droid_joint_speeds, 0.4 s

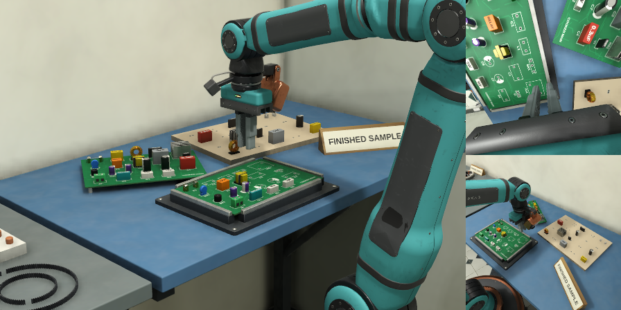R joints 12 -21 127 1 75 83, 420 -71 81, -1 1 -100, 100 -9 -1, 14. Base. Camera -585 1161 601, 61 -72 -33, -77 -64 -1

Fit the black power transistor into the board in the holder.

[0.40, 0.39, -0.31, 0.00, -0.08, -0.40, 0.87, 0.000, 0.000, 0.000]
